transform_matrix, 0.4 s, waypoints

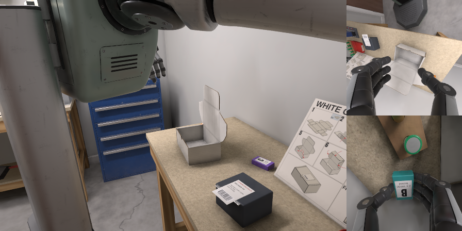R 464 -729 906, 15 -10 -98, 58 81 0, 36, tips 0 -28 145, 23 26 146, 0 25 147, -23 25 147. L 389 249 1205, 4 -40 -91, 32 87 -37, 60, tips 0 39 145, 23 -37 147, 0 -38 147, -23 -38 147. Base. Camera -172 -557 1367, 59 74 -33, 77 -64 -7
right matrix: -0.799 0.583 0.146 0.464 0.574 0.812 -0.101 -0.729 -0.178 0.003 -0.984 0.906; gripper: 0.036; thumb: 0.000 -0.028 0.145; index: 0.023 0.026 0.146; middle: 0.000 0.025 0.147; ring: -0.023 0.025 0.147
left matrix: -0.946 0.322 0.043 0.389 0.278 0.872 -0.402 0.249 -0.167 -0.368 -0.915 1.205; gripper: 0.060; thumb: 0.000 0.039 0.145; index: 0.023 -0.037 0.147; middle: 0.000 -0.038 0.147; ring: -0.023 -0.038 0.147
base: 0.000 0.000 0.000

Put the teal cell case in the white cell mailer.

right matrix: -0.799 0.583 0.150 0.452 0.575 0.812 -0.095 -0.722 -0.177 0.011 -0.984 0.995; gripper: 0.021; thumb: 0.000 0.004 0.131; index: 0.023 0.009 0.141; middle: 0.000 0.006 0.141; ring: -0.023 0.005 0.141
left matrix: -0.946 0.322 0.044 0.388 0.278 0.872 -0.403 0.250 -0.169 -0.369 -0.914 1.206; thumb: 0.000 0.040 0.145; index: 0.023 -0.038 0.147
